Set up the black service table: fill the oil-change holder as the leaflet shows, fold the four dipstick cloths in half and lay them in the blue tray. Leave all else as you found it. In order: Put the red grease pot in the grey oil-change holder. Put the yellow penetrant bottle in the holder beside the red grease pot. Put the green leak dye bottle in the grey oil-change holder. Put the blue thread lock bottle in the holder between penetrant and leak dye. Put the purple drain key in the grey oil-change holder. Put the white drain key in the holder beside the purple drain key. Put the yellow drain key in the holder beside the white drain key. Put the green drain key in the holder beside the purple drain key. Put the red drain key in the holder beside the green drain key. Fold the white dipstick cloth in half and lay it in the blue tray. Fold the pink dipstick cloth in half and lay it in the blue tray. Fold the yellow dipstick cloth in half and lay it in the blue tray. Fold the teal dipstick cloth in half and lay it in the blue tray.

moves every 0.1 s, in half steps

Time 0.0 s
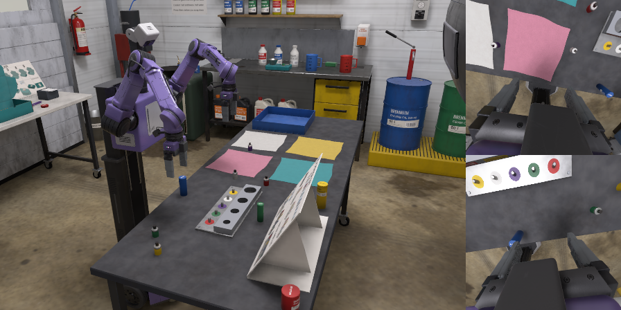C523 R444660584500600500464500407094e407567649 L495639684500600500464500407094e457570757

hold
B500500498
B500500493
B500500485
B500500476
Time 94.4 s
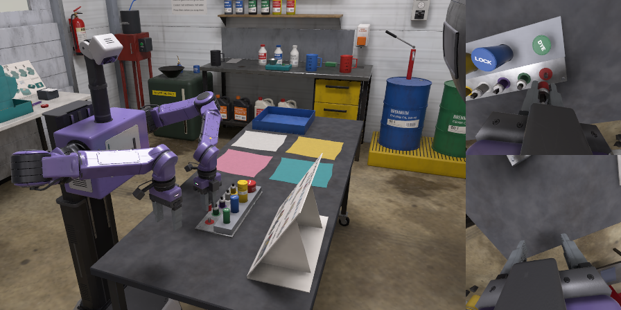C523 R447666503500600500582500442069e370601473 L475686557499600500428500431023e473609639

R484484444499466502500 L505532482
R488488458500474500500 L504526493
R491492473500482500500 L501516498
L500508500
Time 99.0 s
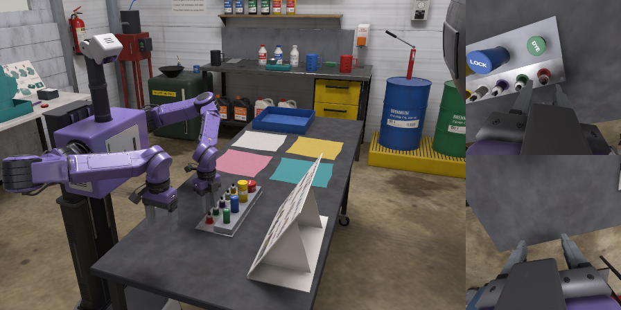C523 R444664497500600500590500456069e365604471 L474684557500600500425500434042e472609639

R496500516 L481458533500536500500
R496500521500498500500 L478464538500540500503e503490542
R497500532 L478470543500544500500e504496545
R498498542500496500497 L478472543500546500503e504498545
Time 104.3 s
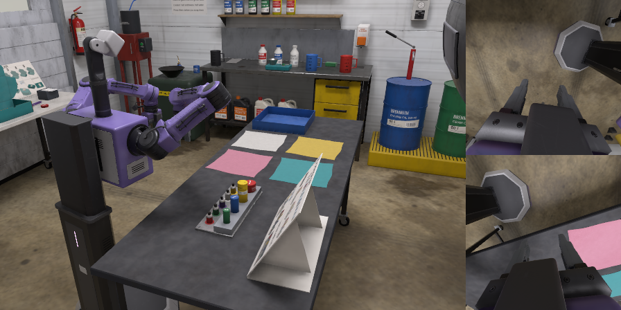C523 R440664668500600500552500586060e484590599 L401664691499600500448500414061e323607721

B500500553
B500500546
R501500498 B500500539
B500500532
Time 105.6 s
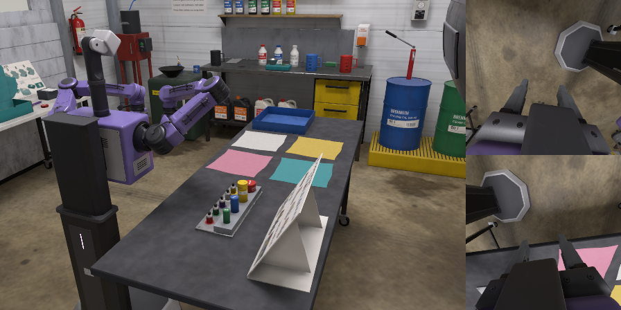C523 R426664681500600500534500594060e482590622 L384664697499600500466500406061e302607710

B502500500
B506500500
B512500500
B518500501
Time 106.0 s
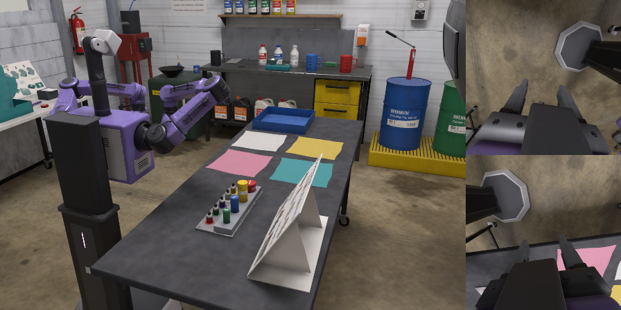C523 R427664684500600500534500594060e483590624 L385664699499600500466500406061e302607712

B524500501
B529500501
B534500500
B540500500
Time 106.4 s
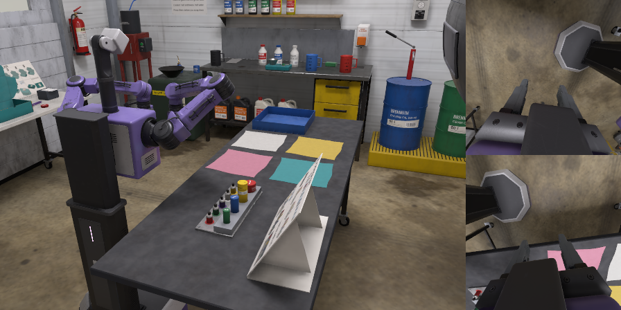C523 R432664695500600500534500594060e488590634 L389664710499600500466500406061e307607723

B545500501
B549500501
B553500501
B558500501
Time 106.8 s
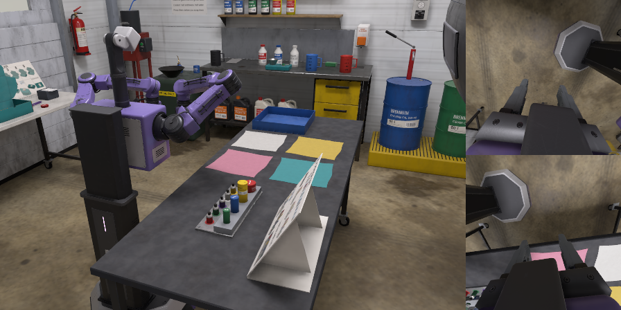C523 R440664714500600500534500594060e495590652 L397664729499600500466500406061e314607740

B562500501
B566500501
B569500501
B571500501
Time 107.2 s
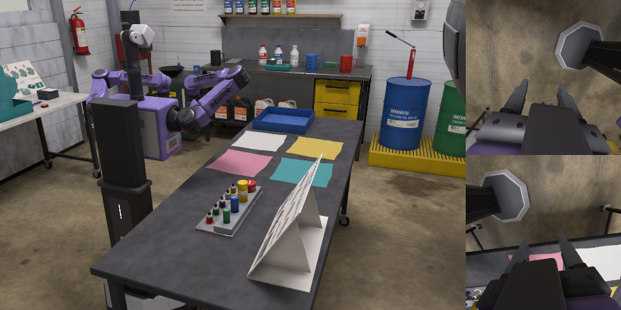C523 R450664739500600500534500594060e505590677 L408664754499600500466500406061e324607764

B573500501
B576500501
B578500501
B579500501
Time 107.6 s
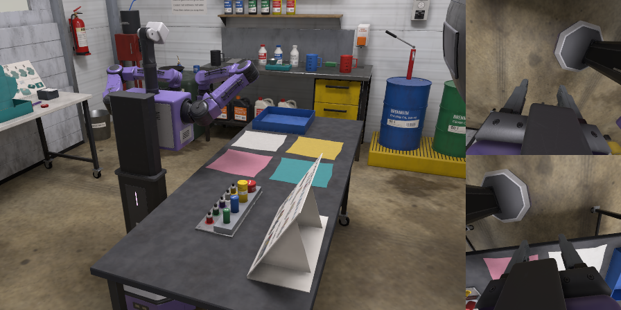C523 R462664768500600500533500594060e517590705 L419664782499600500467500406061e335607792

B580500501
B581500501
B581500501
B580500502
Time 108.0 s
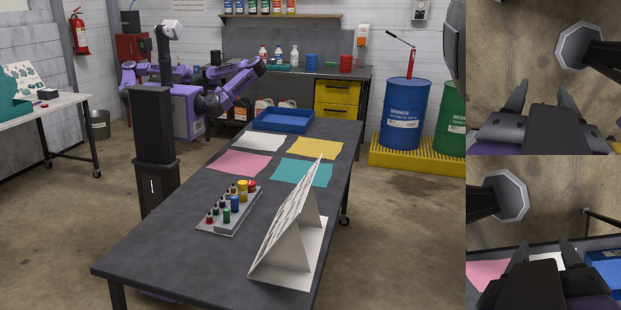C523 R474664798500600500533500594060e529590735 L431664813499600500467500406061e348607822

B579500502
B578500502
B576500501
B574500501
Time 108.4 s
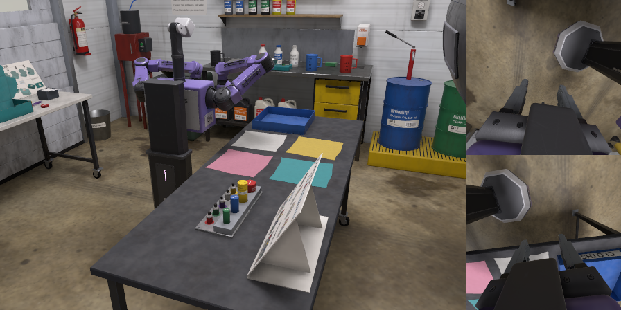C523 R484664824500600500533500594060e541590765 L442664838499600500467499406061e359607851

B572500501
B570500501
B567500501
B563500501
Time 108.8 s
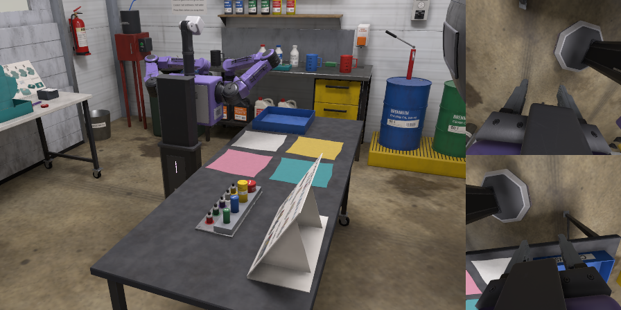C523 R496665853500600500533500595060e552590792 L453664868499600500467499405061e370607877

B559500501
B554500501
B550500501
B546500501
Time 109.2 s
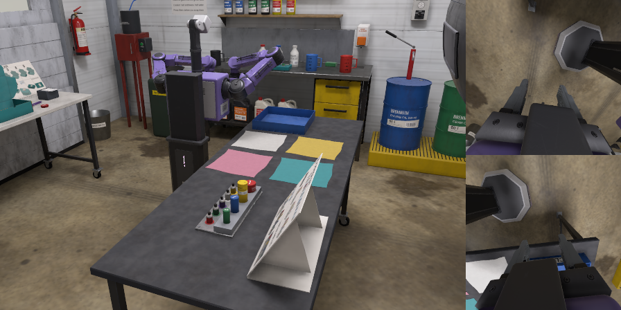C523 R504665873500600500532500595060e561590813 L461664888499600500468499405061e378607898

B541500500
B536500500
B530500500
B525500501
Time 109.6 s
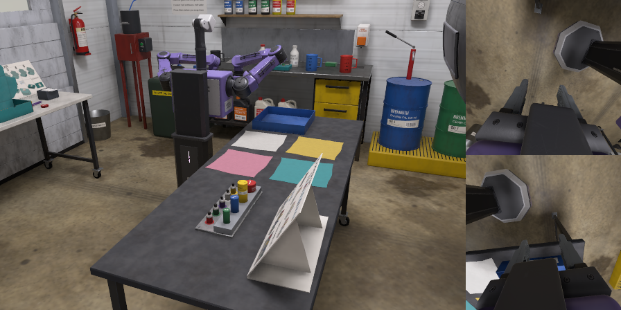C523 R509665885500600500532500595060e566590827 L466665900499600500468499405061e383607912

B519500500
B514500500
B508500500
B503500499
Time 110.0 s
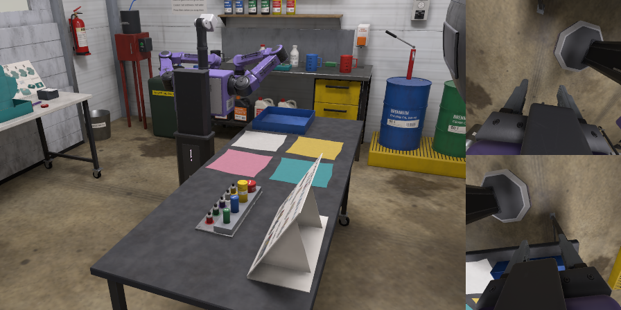C523 R511665891500600500532500595060e568590833 L468665906499600500468499405061e386607917

B500500495
B500500488
B500500480
B500500473
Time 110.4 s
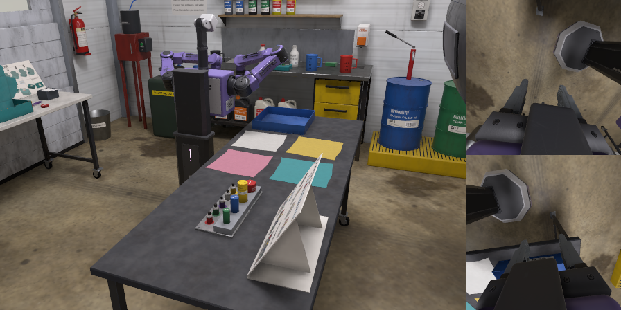C523 R514664889500600500536500593060e569590830 L471664905499600500464500407061e389607919

B500500466
R501500498 L501500498 B500500459
B500500453
L503500499 B500500447
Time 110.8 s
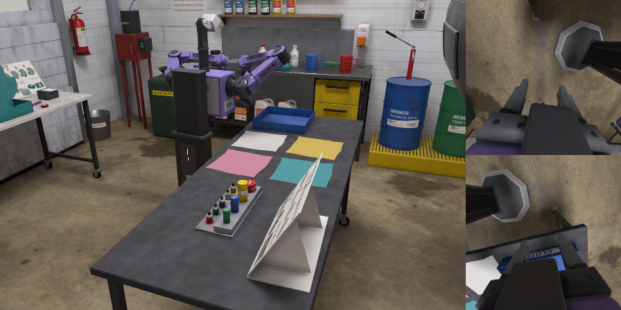C523 R522664881500600500546500589060e570590817 L482664902499600500454500411061e401607925

R501500498 B500500441
B500500435
B500500431
R501498498 B500500426
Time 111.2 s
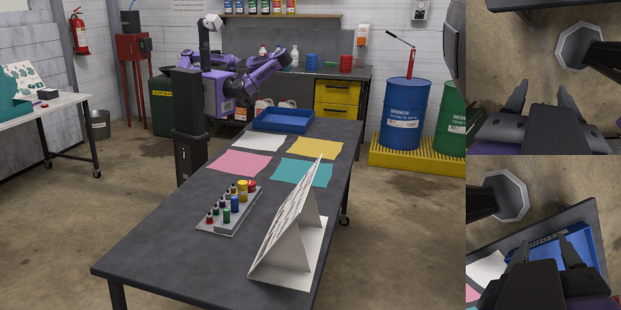C523 R534665866500600500562500579060e570590796 L499664894499600500438499421061e422607932

B500500422
B500500418
R501500498 B500500416
B500500413
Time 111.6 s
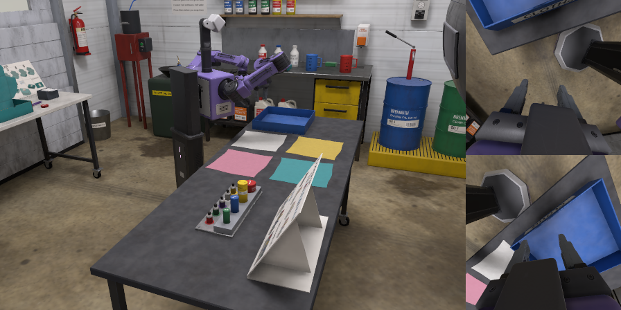C523 R545664846500600500578500562060e563590769 L517664881499600500422499438061e450607936

B500500411
B500500409
B500500409
B500500408
